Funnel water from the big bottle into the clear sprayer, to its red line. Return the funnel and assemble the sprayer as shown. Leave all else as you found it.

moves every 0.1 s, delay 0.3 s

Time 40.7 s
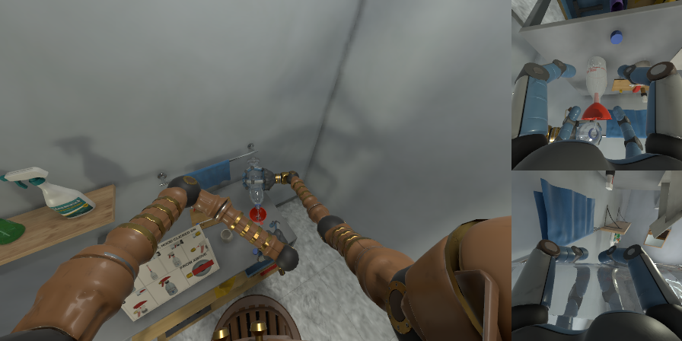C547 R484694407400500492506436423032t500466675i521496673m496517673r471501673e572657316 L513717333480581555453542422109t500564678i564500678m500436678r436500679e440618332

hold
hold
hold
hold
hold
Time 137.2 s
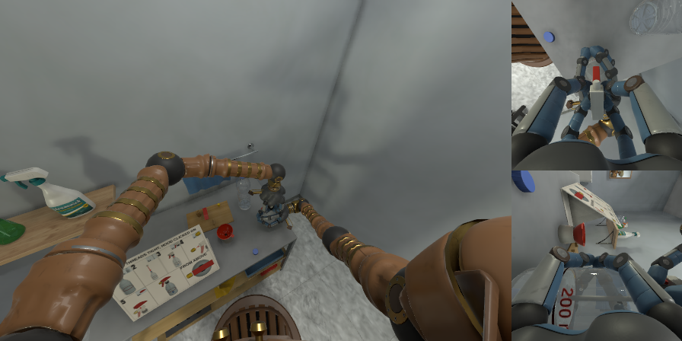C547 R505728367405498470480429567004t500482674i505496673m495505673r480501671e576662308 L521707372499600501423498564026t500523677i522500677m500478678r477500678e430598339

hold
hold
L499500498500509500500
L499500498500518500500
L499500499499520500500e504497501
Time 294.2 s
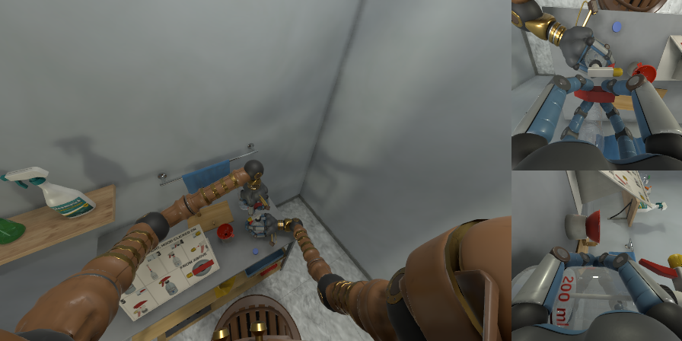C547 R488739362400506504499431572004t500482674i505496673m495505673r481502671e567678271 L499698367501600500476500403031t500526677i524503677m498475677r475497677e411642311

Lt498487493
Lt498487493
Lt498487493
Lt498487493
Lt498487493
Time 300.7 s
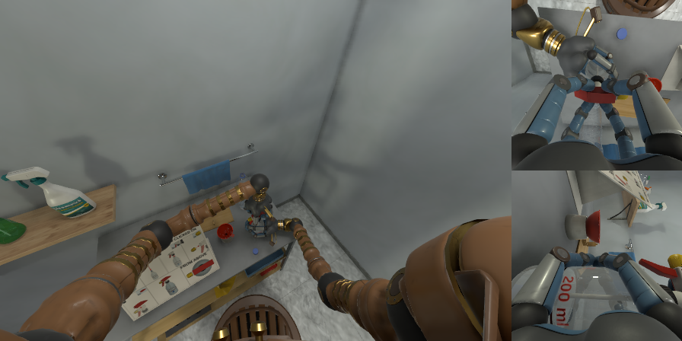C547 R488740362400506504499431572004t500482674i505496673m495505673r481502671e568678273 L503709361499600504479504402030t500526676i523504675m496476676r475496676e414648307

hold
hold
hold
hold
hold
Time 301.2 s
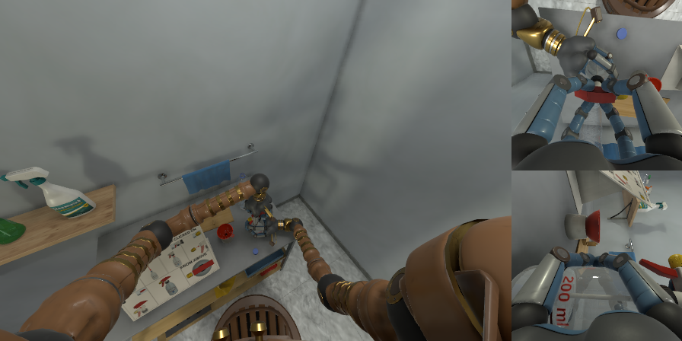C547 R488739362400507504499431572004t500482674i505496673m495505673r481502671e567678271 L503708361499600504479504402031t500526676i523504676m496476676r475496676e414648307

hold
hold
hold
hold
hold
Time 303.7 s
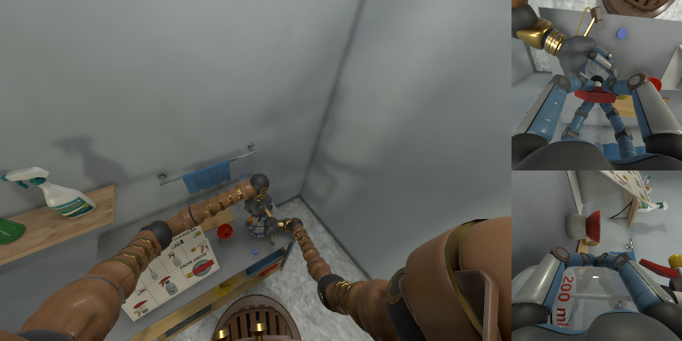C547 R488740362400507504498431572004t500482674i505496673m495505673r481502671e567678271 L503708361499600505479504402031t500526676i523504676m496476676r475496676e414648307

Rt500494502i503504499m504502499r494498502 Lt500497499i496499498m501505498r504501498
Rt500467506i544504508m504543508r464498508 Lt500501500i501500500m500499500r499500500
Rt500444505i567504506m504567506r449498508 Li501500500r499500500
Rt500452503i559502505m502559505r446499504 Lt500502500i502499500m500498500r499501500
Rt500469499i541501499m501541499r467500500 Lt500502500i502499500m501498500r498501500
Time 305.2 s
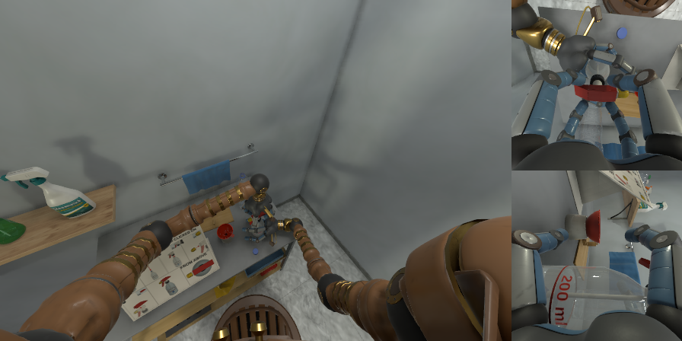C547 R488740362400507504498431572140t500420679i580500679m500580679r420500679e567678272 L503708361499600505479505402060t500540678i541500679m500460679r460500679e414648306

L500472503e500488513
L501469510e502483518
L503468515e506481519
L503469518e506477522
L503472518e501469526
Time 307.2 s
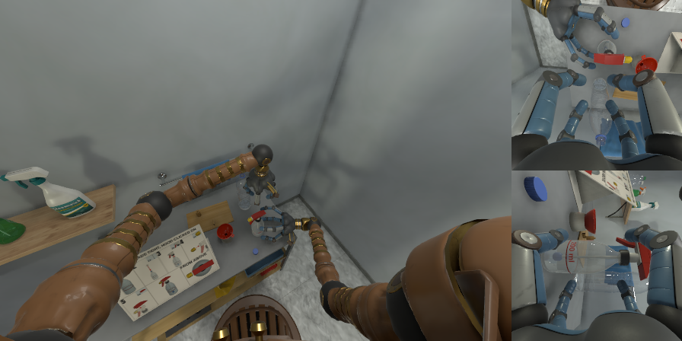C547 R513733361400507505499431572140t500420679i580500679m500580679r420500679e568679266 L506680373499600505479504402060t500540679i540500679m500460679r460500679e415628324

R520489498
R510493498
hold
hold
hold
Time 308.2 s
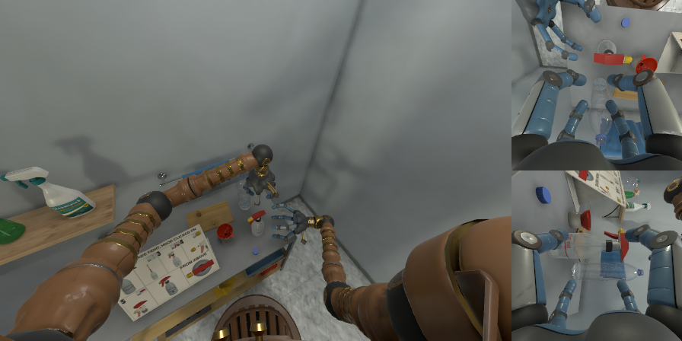C547 R527727360400506504499431572140t500420679i580500679m500580679r420500679e571678266 L505681373499600505479504402060t500540679i540500679m500460679r460500679e415628324

hold
hold
hold
hold
hold
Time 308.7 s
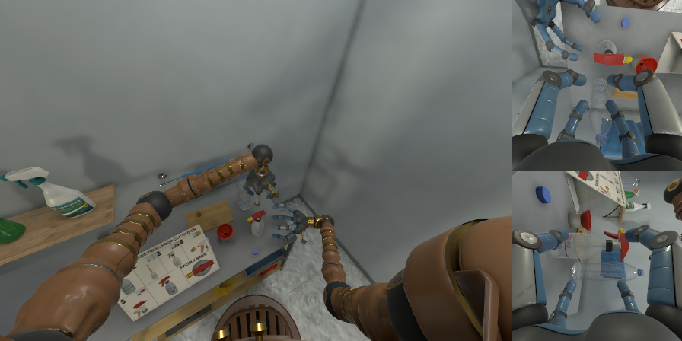C547 R527727360400506504499431572140t500420679i580500679m500580679r420500679e571678266 L505681373499600505479504402060t500540679i540500679m500460679r460500679e415628324

hold
hold
hold
hold
hold
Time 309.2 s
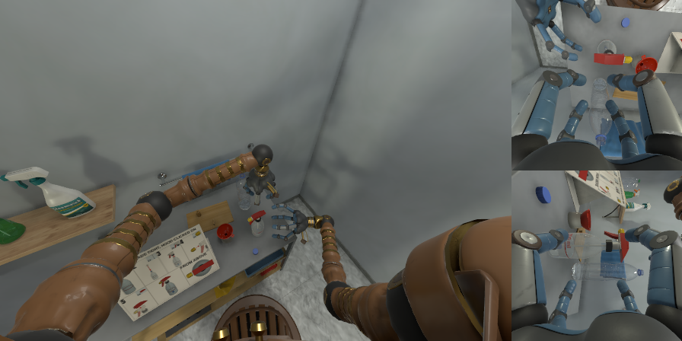C547 R527727360400506504499431572140t500420679i580500679m500580679r420500679e571678266 L505681373499600505479504402060t500540679i540500679m500460679r460500679e415628324

hold
hold
hold
hold
hold
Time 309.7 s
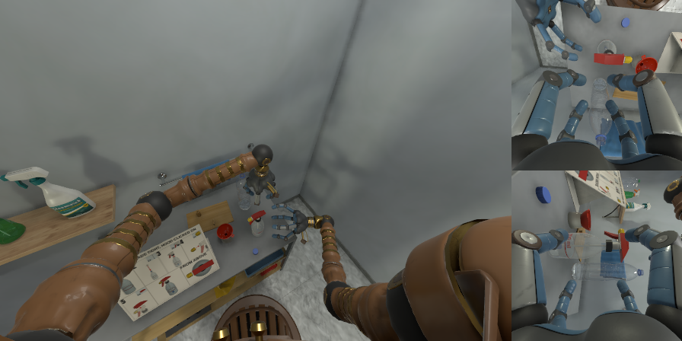C547 R527727360400506504499431572140t500420679i580500679m500580679r420500679e571678266 L505681373499600505479504402060t500540679i540500679m500460679r460500679e415628324

hold
hold
hold
hold
hold
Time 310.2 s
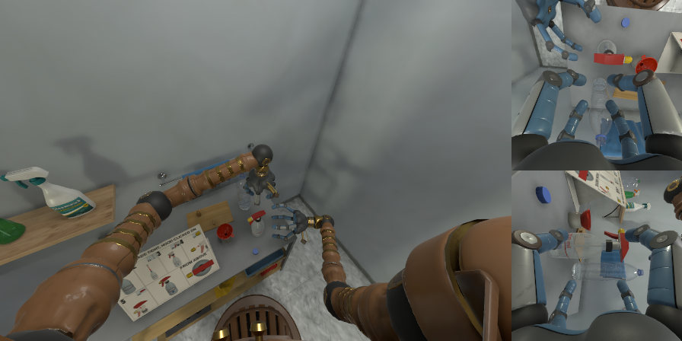C547 R527727360400506504499431572140t500420679i580500679m500580679r420500679e571678266 L505681373499600505479504402060t500540679i540500679m500460679r460500679e415628324

hold
hold
hold
hold
hold
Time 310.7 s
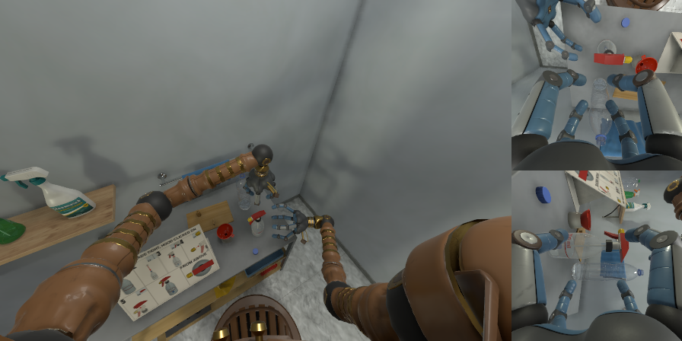C547 R527727360400506504499431572140t500420679i580500679m500580679r420500679e571678266 L505681373499600505479504402060t500540679i540500679m500460679r460500679e415628324

hold
hold
hold
hold
hold
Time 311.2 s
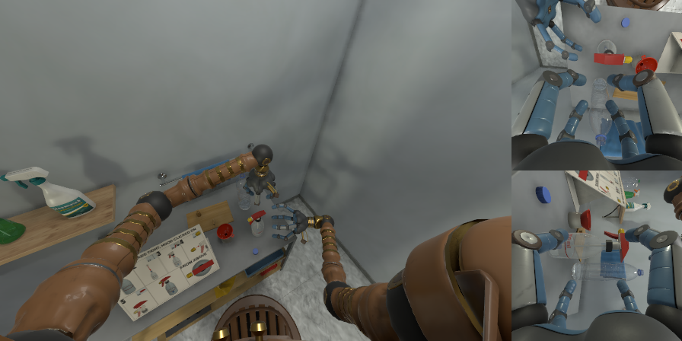C547 R527727360400506504499431572140t500420679i580500679m500580679r420500679e571678266 L505681373499600505479504402060t500540679i540500679m500460679r460500679e415628324

hold
hold
hold
hold
hold
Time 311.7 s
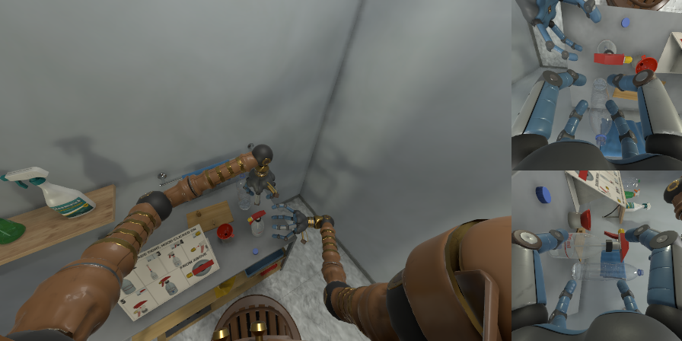C547 R527727360400506504499431572140t500420679i580500679m500580679r420500679e571678266 L505681373499600505479504402060t500540679i540500679m500460679r460500679e415628324

hold
hold
hold
hold
hold
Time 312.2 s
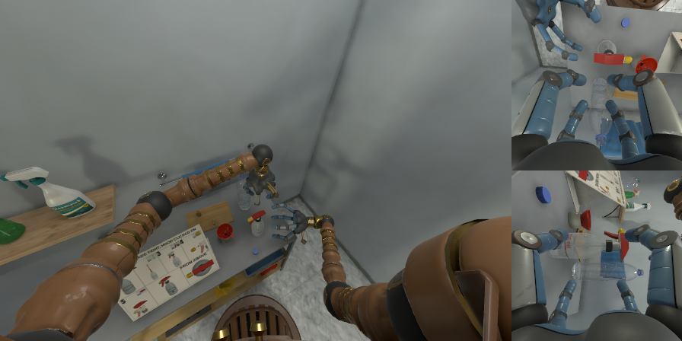C547 R527727360400506504499431572140t500420679i580500679m500580679r420500679e571678266 L505681373499600505479504402060t500540679i540500679m500460679r460500679e415628324

hold
hold
hold
hold
hold
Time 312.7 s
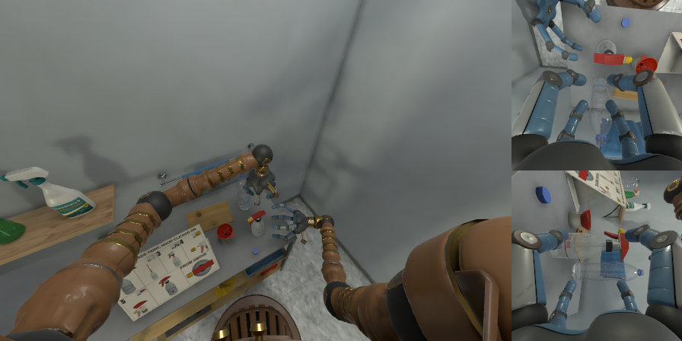C547 R527727360400506504499431572140t500420679i580500679m500580679r420500679e571678266 L505681373499600505479504402060t500540679i540500679m500460679r460500679e415628324

hold
hold
hold
hold
hold
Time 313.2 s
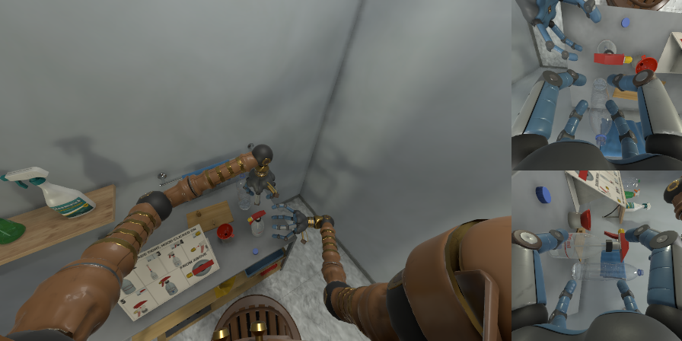C547 R527727360400506504499431572140t500420679i580500679m500580679r420500679e571678266 L505681373499600505479504402060t500540679i540500679m500460679r460500679e415628324

hold
hold
hold
hold
hold
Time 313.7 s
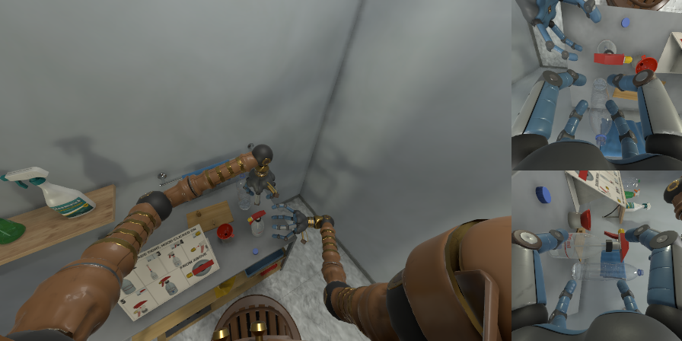C547 R527727360400506504499431572140t500420679i580500679m500580679r420500679e571678266 L505681373499600505479504402060t500540679i540500679m500460679r460500679e415628324

hold
hold
hold
hold
hold
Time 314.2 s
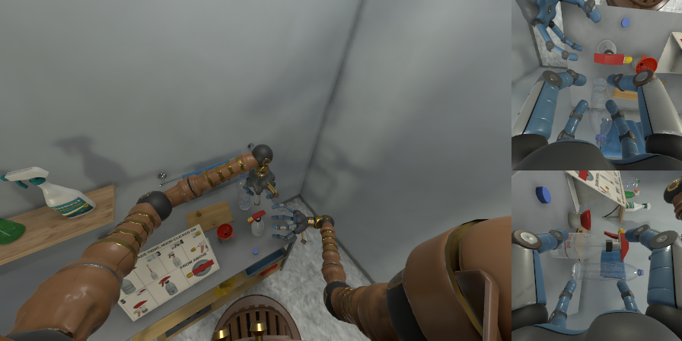C547 R527727360400506504499431572140t500420679i580500679m500580679r420500679e571678266 L505681373499600505479504402060t500540679i540500679m500460679r460500679e415628324

hold
hold
hold
hold
hold
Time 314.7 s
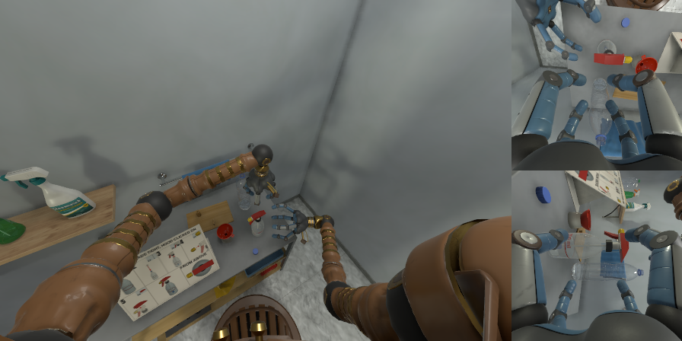C547 R527727360400506504499431572140t500420679i580500679m500580679r420500679e571678266 L505681373499600505479504402060t500540679i540500679m500460679r460500679e415628324

hold
hold
hold
hold
hold
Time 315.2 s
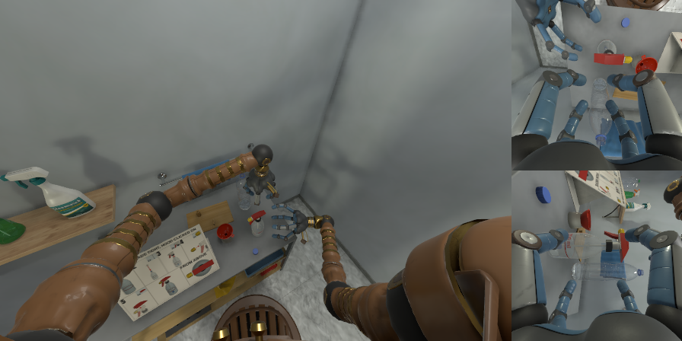C547 R527727360400506504499431572140t500420679i580500679m500580679r420500679e571678266 L505681373499600505479504402060t500540679i540500679m500460679r460500679e415628324

hold
hold
hold
hold
hold
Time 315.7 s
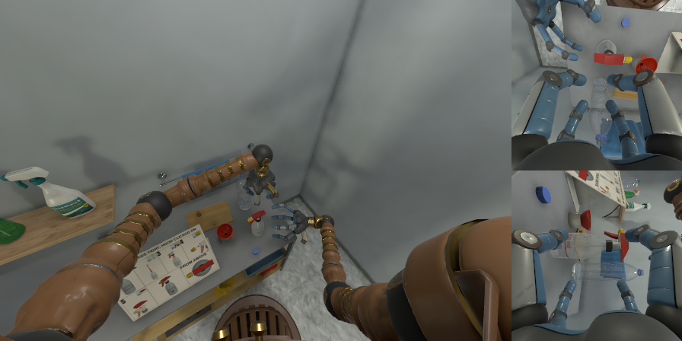C547 R527727360400506504499431572140t500420679i580500679m500580679r420500679e571678266 L505681373499600505479504402060t500540679i540500679m500460679r460500679e415628324

hold
hold
hold
hold
hold
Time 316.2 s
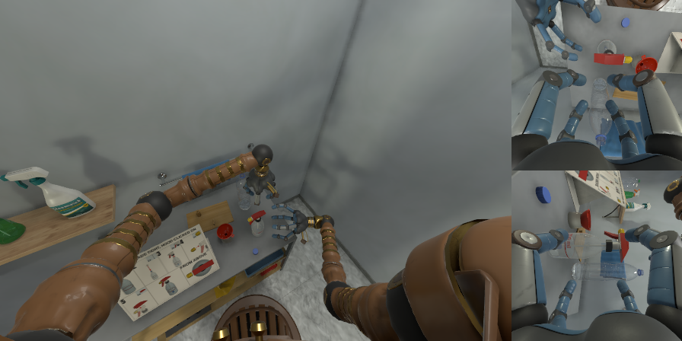C547 R527727360400506504499431572140t500420679i580500679m500580679r420500679e571678266 L505681373499600505479504402060t500540679i540500679m500460679r460500679e415628324

hold
hold
hold
hold
hold
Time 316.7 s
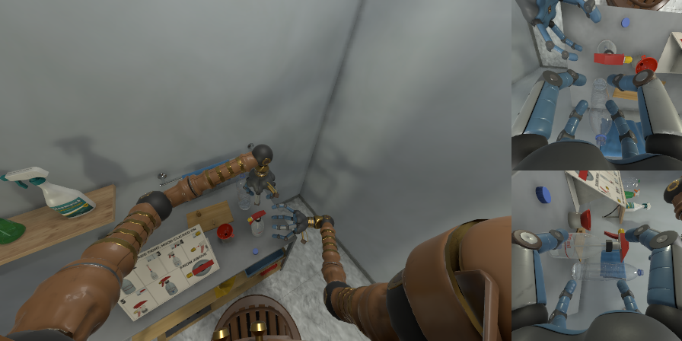C547 R527727360400506504499431572140t500420679i580500679m500580679r420500679e571678266 L505681373499600505479504402060t500540679i540500679m500460679r460500679e415628324

hold
hold
hold
hold
hold
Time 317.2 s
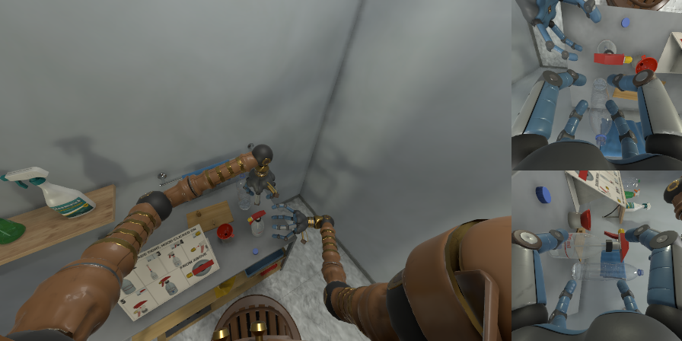C547 R527727360400506504499431572140t500420679i580500679m500580679r420500679e571678266 L505681373499600505479504402060t500540679i540500679m500460679r460500679e415628324

hold
hold
hold
hold
hold
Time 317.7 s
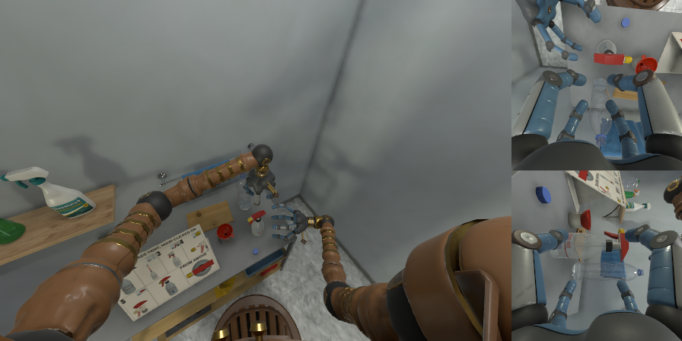C547 R527727360400506504499431572140t500420679i580500679m500580679r420500679e571678266 L505681373499600505479504402060t500540679i540500679m500460679r460500679e415628324

hold
hold
hold
hold
hold
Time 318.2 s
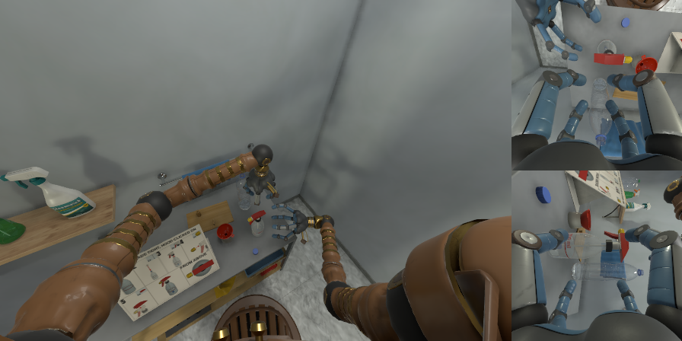C547 R527727360400506504499431572140t500420679i580500679m500580679r420500679e571678266 L505681373499600505479504402060t500540679i540500679m500460679r460500679e415628324

hold
hold
hold
hold
hold
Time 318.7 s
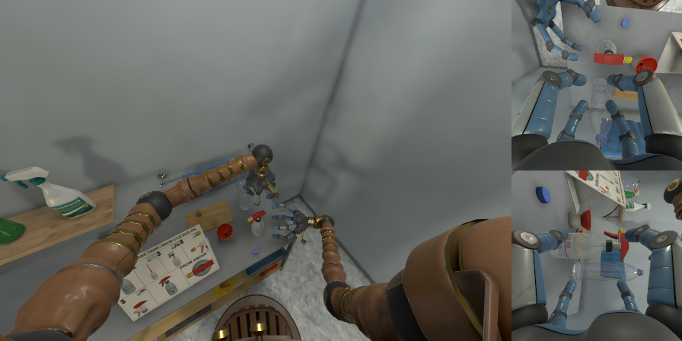C547 R527727360400506504499431572140t500420679i580500679m500580679r420500679e571678266 L505681373499600505479504402060t500540679i540500679m500460679r460500679e415628324

hold
hold
hold
hold
hold
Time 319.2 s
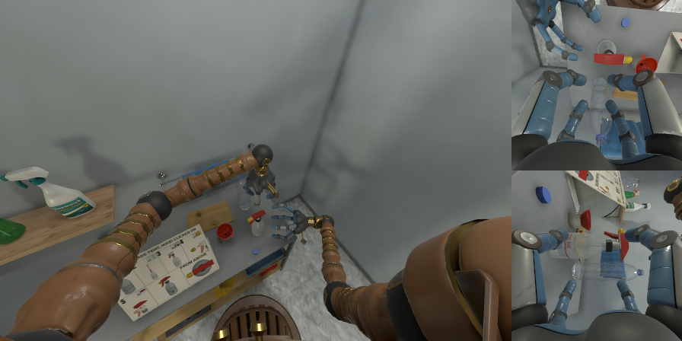C547 R527727360400506504499431572140t500420679i580500679m500580679r420500679e571678266 L505681373499600505479504402060t500540679i540500679m500460679r460500679e415628324

hold
hold
hold
hold
hold
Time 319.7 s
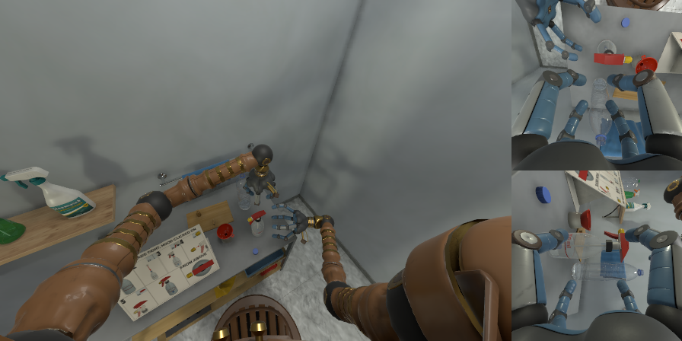C547 R527727360400506504499431572140t500420679i580500679m500580679r420500679e571678266 L505681373499600505479504402060t500540679i540500679m500460679r460500679e415628324

hold
hold
hold
hold
hold
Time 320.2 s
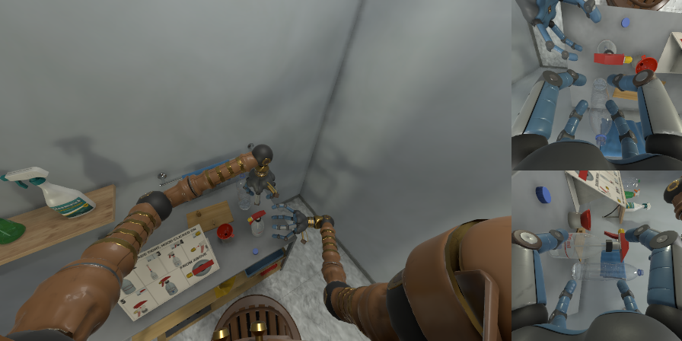C547 R527727360400506504499431572140t500420679i580500679m500580679r420500679e571678266 L505681373499600505479504402060t500540679i540500679m500460679r460500679e415628324

hold
hold
hold
hold
hold
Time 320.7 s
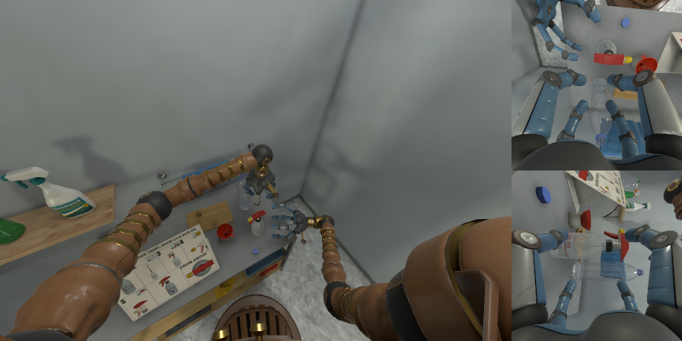C547 R527727360400506504499431572140t500420679i580500679m500580679r420500679e571678266 L505681373499600505479504402060t500540679i540500679m500460679r460500679e415628324

hold
hold
hold
hold
hold
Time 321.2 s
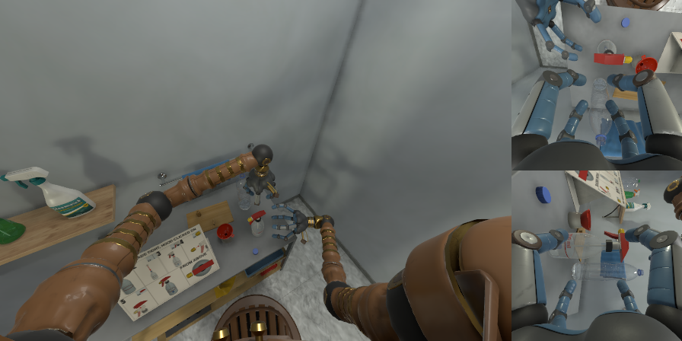C547 R527727360400506504499431572140t500420679i580500679m500580679r420500679e571678266 L505681373499600505479504402060t500540679i540500679m500460679r460500679e415628324

done
